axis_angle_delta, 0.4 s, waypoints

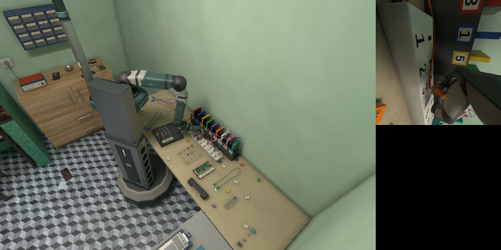R 177 -506 45, -35 -70 -63, 86 -51 9, 2, tips 15 35 105, 18 60 107, 7 44 64. Base. Camera -797 -754 1249, 64 24 -73, 37 -93 1

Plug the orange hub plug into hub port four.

position: 0.0 0.2 -0.4; rotation: 0.76 -0.48 -0.44 10.9; gripper: 0.0; thumb: 0.4 1.6 -0.9; index: 0.4 -1.7 -1.1; middle: 0.0 0.1 -0.1
base: 0.0 0.0 0.0
